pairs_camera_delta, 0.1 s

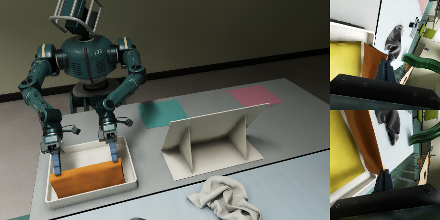R -379 219 926, 24 93 -29, 18 -33 -93, 2. L -186 182 973, 24 93 -29, 17 -33 -93, 2. Base. Camera 807, -2 -85 -53

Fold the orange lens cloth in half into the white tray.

R: position x=-1 y=+8 z=+12 rotation rx=+0.2 ry=+0.0 rz=-0.1 grip=-2 | L: position x=-1 y=+8 z=+12 rotation rx=+0.3 ry=-0.1 rz=+0.1 grip=-2 | base forward=+0 left=+0 turn_left=+0.0
